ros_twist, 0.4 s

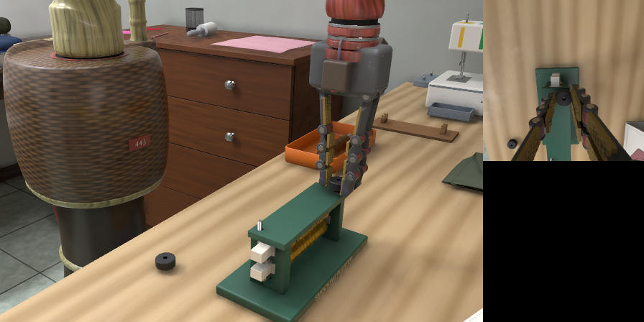R 764 -77 118, -1 0 -100, 99 10 -1, 25. Camera 1055 -620 383, -61 70 -38, 75 66 1

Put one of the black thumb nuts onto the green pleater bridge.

twist: {linear: {x: 0.001, y: 0.000, z: 0.000}, angular: {x: -0.02, y: 0.02, z: -2.11}}
gripper: {position: 0.019}
